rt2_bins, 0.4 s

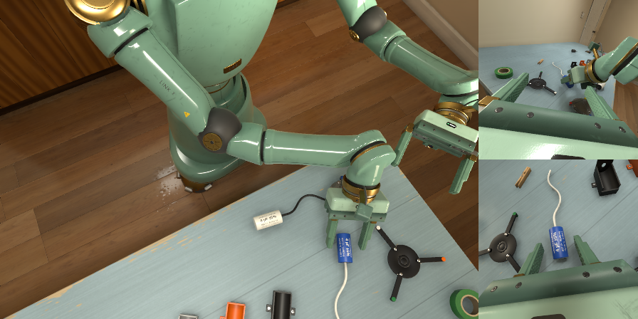R 676 -75 31, 51 -43 -75, -63 -77 1, 60. L 664 113 129, 41 -90 -17, -91 -41 -1, 110. Camera 614 -327 725, -30 24 -92, 59 80 1

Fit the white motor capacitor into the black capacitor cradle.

0 128 128 142 128 128 128 117 128 128 128 128 128 128 0
